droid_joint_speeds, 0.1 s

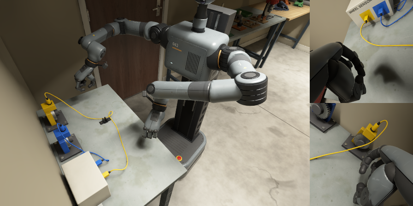R joints 3 84 -1 112 -118 65 -140, 516 -360 115, 0 -1 -100, 97 -23 0, 9, tips 17 29 108, 26 64 109, 6 44 75, -13 41 67. L joints 94 56 -96 118 -124 78 -70, 484 84 69, 1 1 -100, -94 -35 -1, 0, tips 16 -40 107, 24 -51 108, 6 -44 68, -13 -42 61. Torso joints 598. Base. Camera 881 416 769, -57 -45 -69, -65 75 5

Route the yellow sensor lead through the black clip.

[0.01, 0.00, 0.00, 0.00, 0.00, 0.00, 0.00, 0.91, 0.000, 0.000, 0.000, 0.000, 0.000, 0.000, 0.000, 0.000, 0.000, 0.000, 0.000, 0.000, -0.01, -0.13, 0.03, -0.14, 0.02, 0.01, -0.02, 1.00, 0.000, 0.000, 0.000, 0.000, 0.000, 0.000, 0.000, 0.000, 0.000, 0.000, 0.000, 0.000, 0.000, 0.000, 0.000, 0.00]
